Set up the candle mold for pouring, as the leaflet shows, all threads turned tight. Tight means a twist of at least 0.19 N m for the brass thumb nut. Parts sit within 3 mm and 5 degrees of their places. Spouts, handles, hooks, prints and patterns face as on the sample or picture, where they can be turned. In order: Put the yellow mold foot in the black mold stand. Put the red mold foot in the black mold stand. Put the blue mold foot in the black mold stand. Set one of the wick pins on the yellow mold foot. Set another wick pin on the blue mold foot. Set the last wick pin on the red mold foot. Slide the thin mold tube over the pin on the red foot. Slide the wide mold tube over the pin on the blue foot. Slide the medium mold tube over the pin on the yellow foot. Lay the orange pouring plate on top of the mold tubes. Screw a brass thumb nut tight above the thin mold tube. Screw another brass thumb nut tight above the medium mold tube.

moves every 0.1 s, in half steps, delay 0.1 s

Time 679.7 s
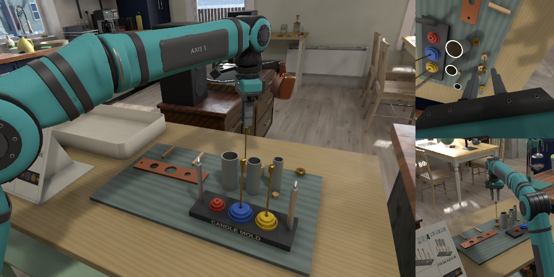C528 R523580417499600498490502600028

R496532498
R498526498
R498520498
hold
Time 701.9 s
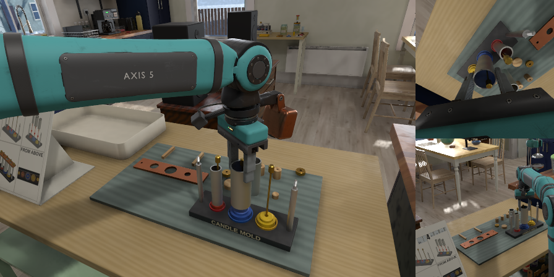C528 R513586365500600500454500589045

R498526499
R496520498
R496516498
hold
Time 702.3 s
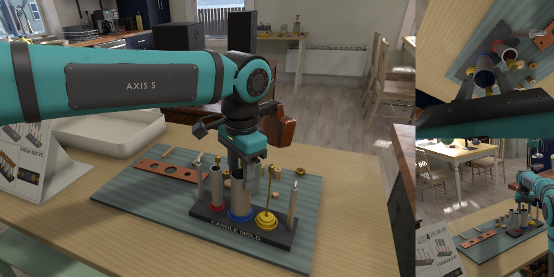C528 R513591365501600500454500589045

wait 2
R498506499
R498504499
R498500499
R498498499500500500513
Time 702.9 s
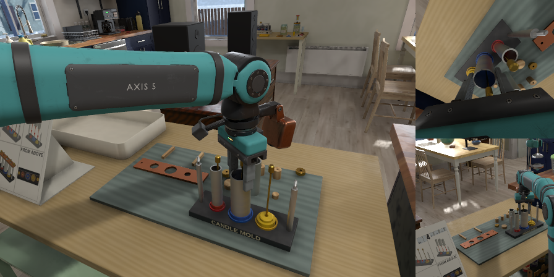C528 R513591365500600500454500589045

hold
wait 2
R496494498
R496486498
R496472498
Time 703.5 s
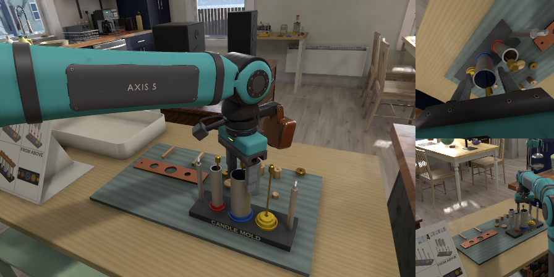C528 R513591365500600500454500589058

R498448499
R501426503
R508410520500502500500
R517412540500504500494
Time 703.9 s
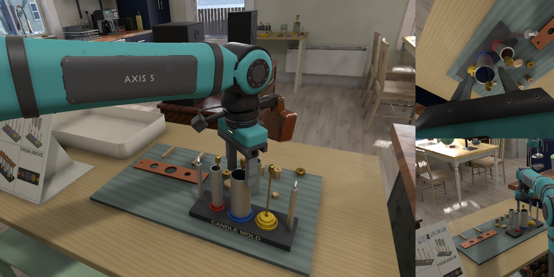C528 R513585365500600500454500589058

R531442570500506500500
R543482593500506500500
R547524604500506500500
R546552602500506500500
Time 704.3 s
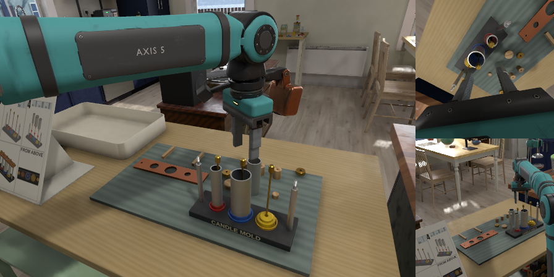C528 R517575374500600500457500590052

R536564579
R524564557500504500500
R514552533
R506536516
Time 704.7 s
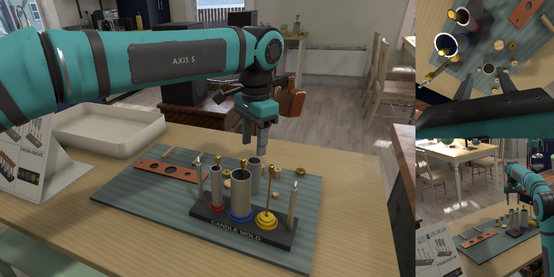C528 R524584388500600500459500591052

R501520507
R497510501
hold
hold
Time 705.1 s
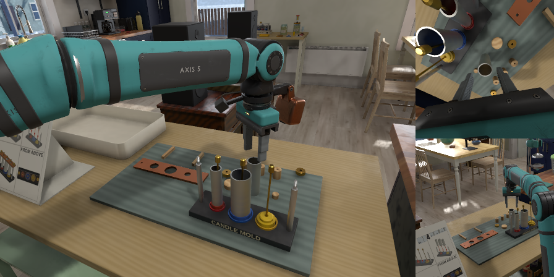C528 R525589390500600500460500591052

R498498499
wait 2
R498506499
R498514499
R498524499
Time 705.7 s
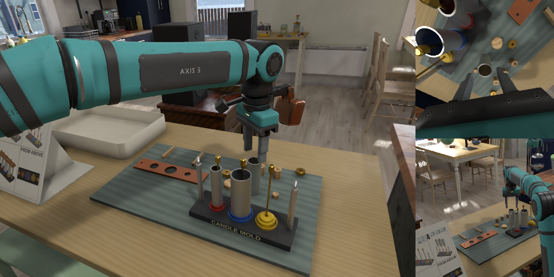C528 R525590390500600500460500591052

R498530499
R498534499
R498534499
R498530499
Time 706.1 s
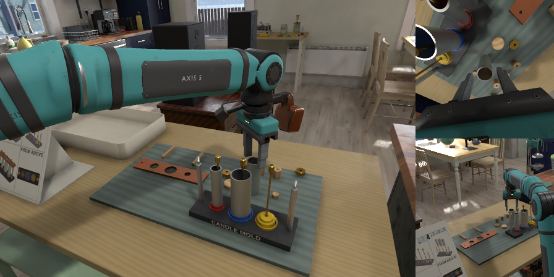C528 R525595390500600500460500591052

R496522498
R496512498
hold
R498500499
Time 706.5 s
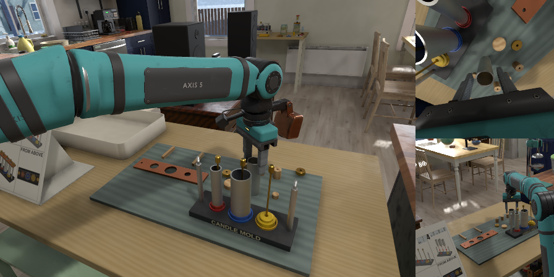C528 R525599390500600500460500591052

R498498499500502500473
hold
hold
hold
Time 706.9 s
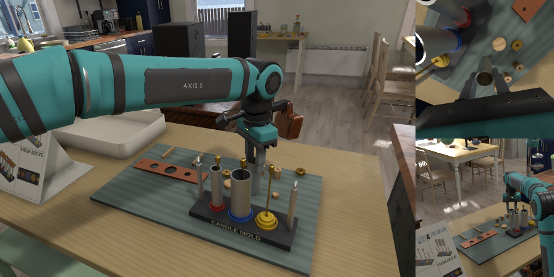C528 R525599390500600500460500592035

R498496499
R498486499
R496472498
R497444492
R498418484
R501392468501504498500
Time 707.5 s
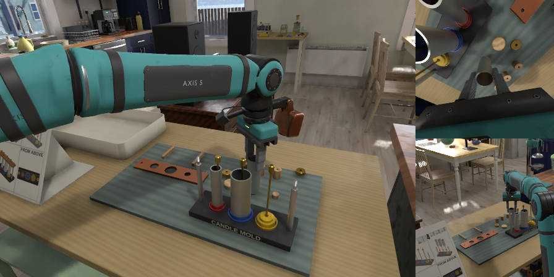C528 R525596390500600500460500592035

R503376453501510498500
R505366439500518500500
R504362432500524500500
R505368431500524500500
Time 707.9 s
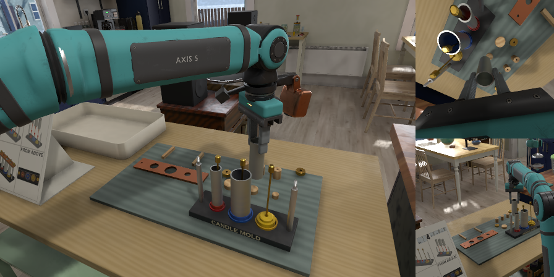C528 R525579384500600500464500593035

R504376434500522500500
R504392440
R502412449500508500500
R502438461
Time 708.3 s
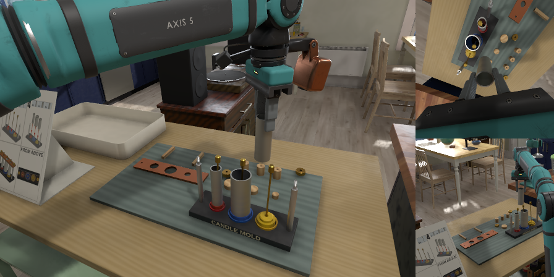C528 R526559374500600500476500597035

R498462473
R498478483
hold
hold
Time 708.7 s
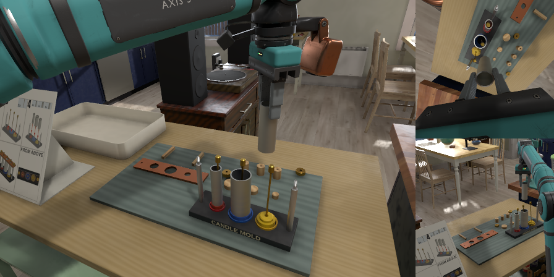C528 R527552369500600500477500597035

hold
hold
R499496487
R500496475
R502502457498500500500
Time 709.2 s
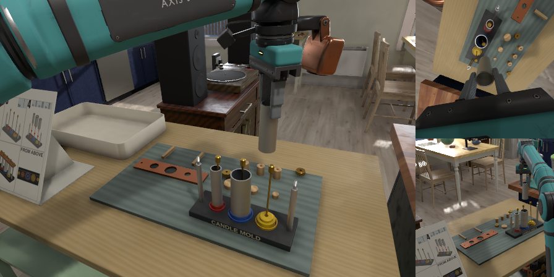C528 R527551368500600500477500597035

R502508447
R501522453
R500534467
R498548481
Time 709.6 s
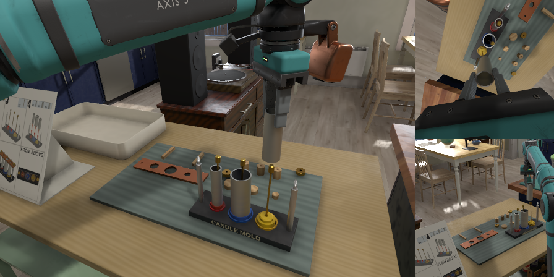C528 R528553361500600500477501597035

R496558491
R494574492
R492590492
R492602492
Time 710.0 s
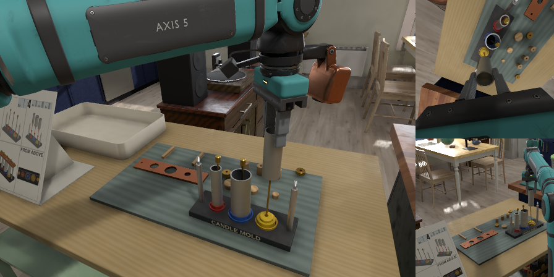C528 R528563359500600499477501597035

R494606492
R494598492
R495584495
R495566495
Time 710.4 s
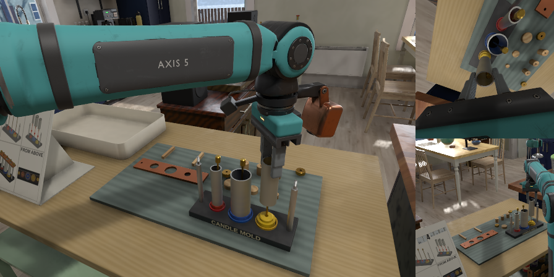C528 R527580358500600499477501597035

R497550497
R497540497
R498530500
R498526500
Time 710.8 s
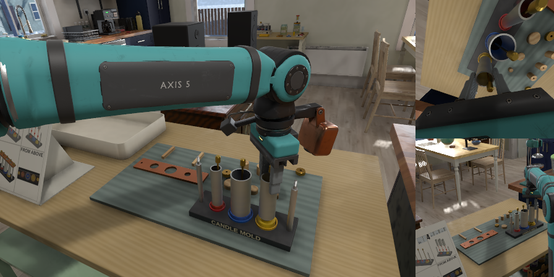C528 R527589358500600499477501597035

R498520500
R498516500
hold
hold
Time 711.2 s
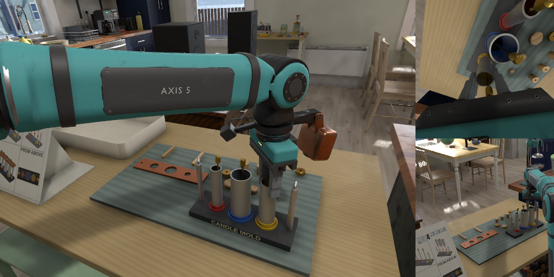C528 R527591358500600499477501597035

hold
R498506500
R498504500
R498500500
R498498500500500500513
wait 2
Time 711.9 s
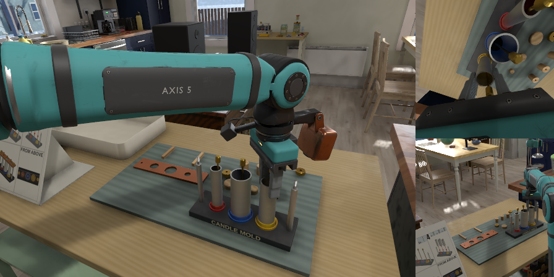C528 R527591358500600499477501597041

hold
R497494497
R497488497
R497478497
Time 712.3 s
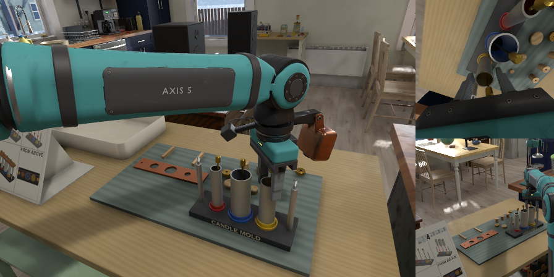C528 R527591358500600499477501597048

R498458500
R498438500
R498414500
R496396499500500500523
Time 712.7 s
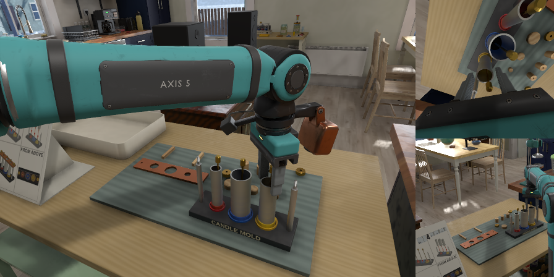C528 R527587358500600499477501597048

R491388502
R486392507
R474414514502500500500
R467438519
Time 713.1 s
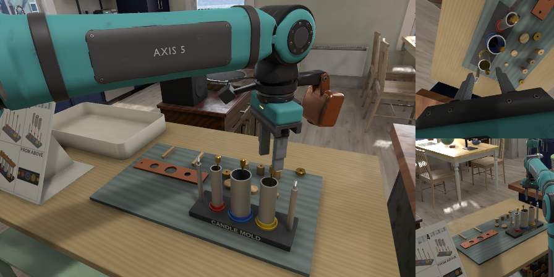C528 R526571358500600499477501597048

R467464519
R474482514
R483492510
R488496505
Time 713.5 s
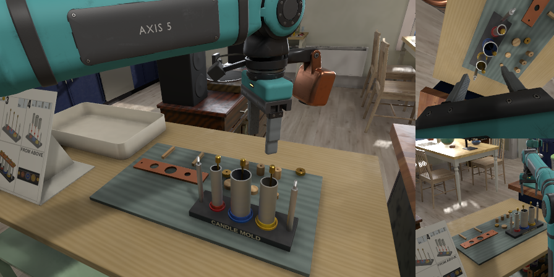C528 R522563361500600500477500597071

hold
hold
hold
hold
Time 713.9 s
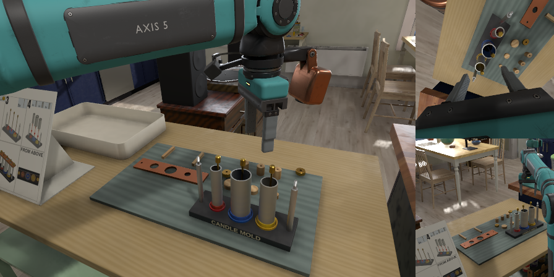C528 R521563362500600500477500597071

R493490503500504500500
R485484511500508500500
R466486529500514500500
R446496549500520498500
R424516570500528498500
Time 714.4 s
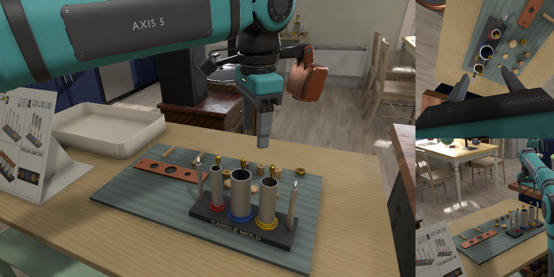C528 R518561365500600500481500598071

R410532586500536500500
R400546595500540500500
R397552597500542500500
R397558599502542500500
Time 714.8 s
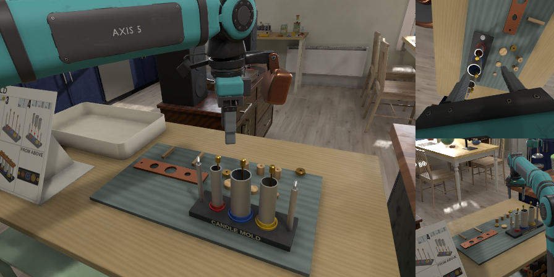C528 R505567378500600499500501600071

R399562597502542500500
R400564597502542500500
R398568595500542500500
R401572594500540500500
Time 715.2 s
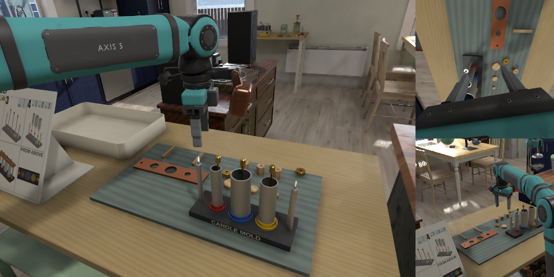C528 R490577393501600500523500597071

R402578592502538501500
R409584588503528501500
R412592583503518501500
R423600575
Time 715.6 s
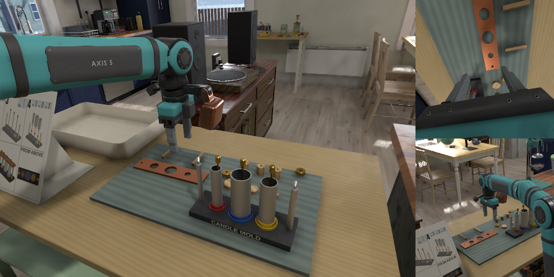C528 R475589408501600500541500591071

R433604564500504500500
R451598545
R465586530
R481564516
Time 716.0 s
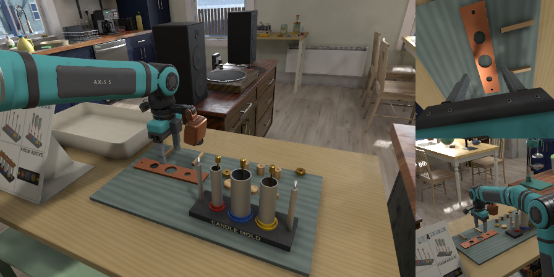C528 R465605418501600499544500590071

R490544507
R496524502
R497512499
hold
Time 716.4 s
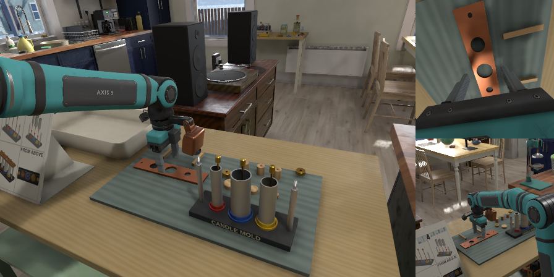C528 R463613419501600500543500590071

hold
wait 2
R497502499
R496510500
R496520500
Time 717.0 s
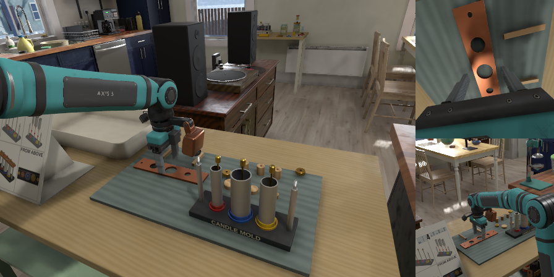C528 R463613419500600500543500590071

R497526499501500502500
R497524499
R499518498
R496510497
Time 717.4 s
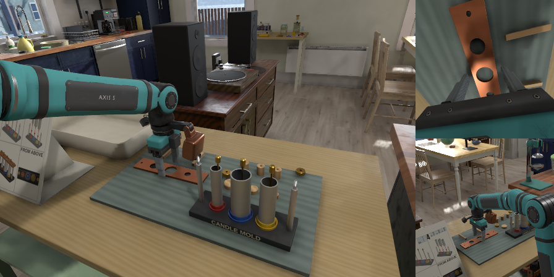C528 R463617419500600500543500590071

hold
hold
R499498498502500499473
hold
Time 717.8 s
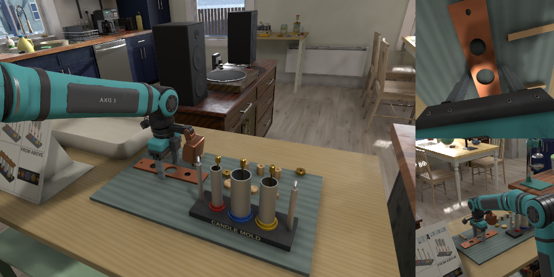C528 R463619419500600500543500590071

hold
hold
R500496500
R500488500500498500500
R500476500500494500500
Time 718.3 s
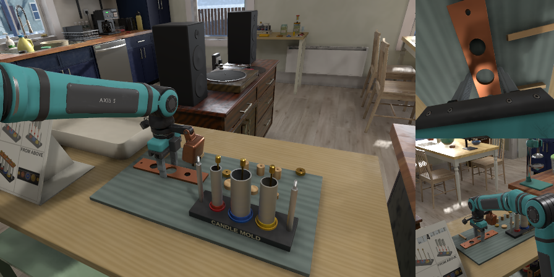C528 R463619419500600500543500590054

R499462498499482498500
R498450496499470498500
R500442496499460498500
R502436495499454498500
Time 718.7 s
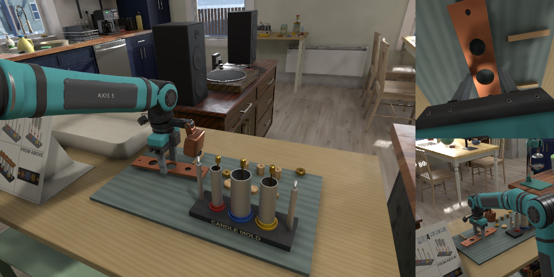C528 R463614419500600500534500594054

R506436492499450498500
R509438487499448498500
R513438483500448498500
R516440480498448498500
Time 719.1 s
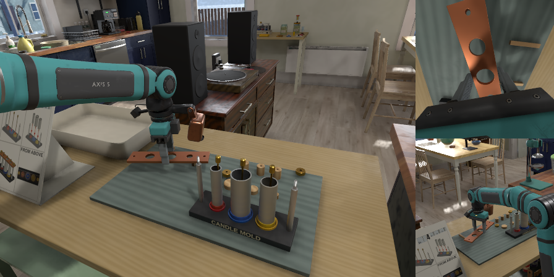C528 R464605418501600500508500600054

R517442477498448500500
R519444477498448500500
R523446474498450500500
R525448472498450498500
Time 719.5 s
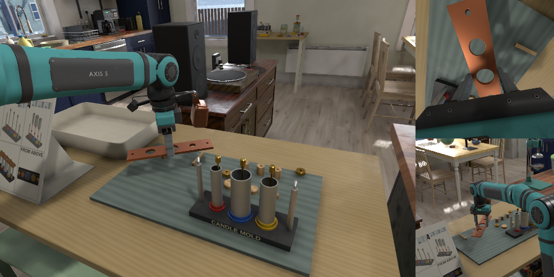C528 R467596415501600499479501598054

R526450469499450498500
R528452467499448497500
R529454466498448499500
R530456466498448499500
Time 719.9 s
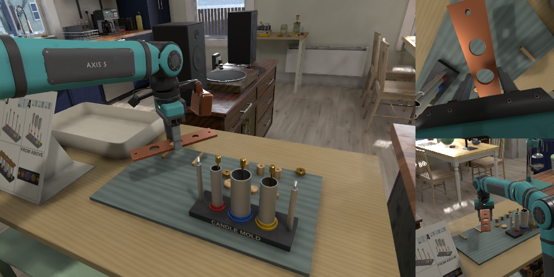C528 R472589410502600499453502588054

R531460463498450499500
R533462462498450499500
R532462462498450499500
R533462460497450500500
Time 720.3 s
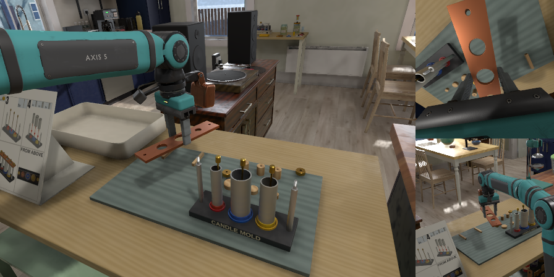C528 R477583405503600499430503572054

R533464460497448500500
R533466459497448500500
R535468460497448500500
R534468460497450499500
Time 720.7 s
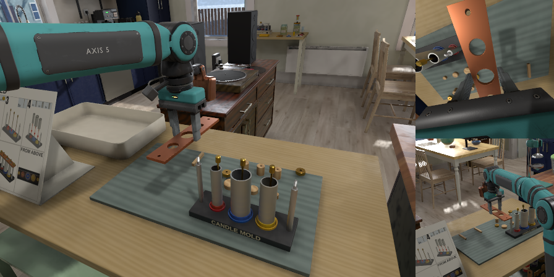C528 R482578399503600498413504549054

R536470461497450499500
R536470458497450499500
R536472457497450499500
R536472457498450499500
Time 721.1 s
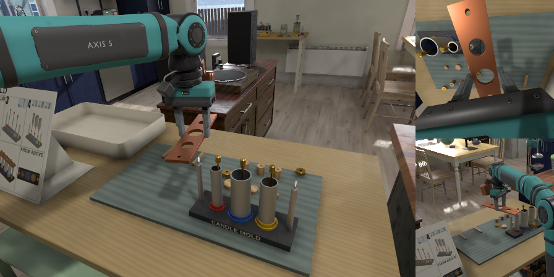C528 R488574393504600498403504524054

R536472458498450498500
R537474459496448499500
R537474457496448500500
R536476458496450500500
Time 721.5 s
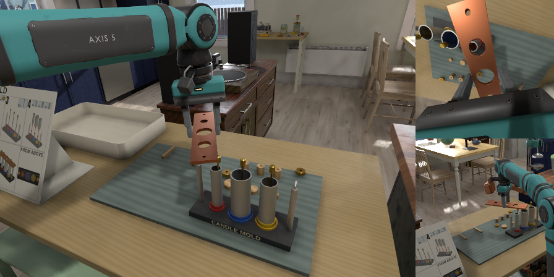C528 R494570386505600498400505496054

R538476457496450500500
R537478457496450499500
R537478455496450499500
R536480456496450501500
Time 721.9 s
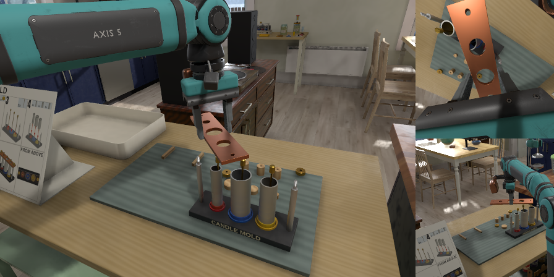C528 R500567380506600497405504468054

R538482456496450500500
R538486456496450500500
R540490456496450500500
R538494455496450500500
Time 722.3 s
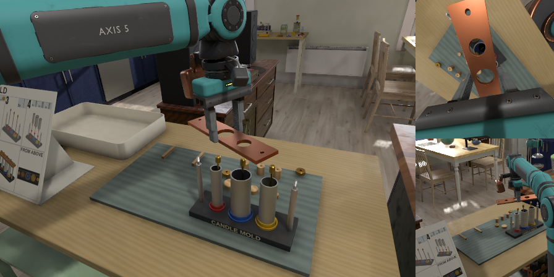C528 R507566373506600497417503444054

R536502457496450499500
R535512459496450499500
R528522466497452500500
R520528474497456500500
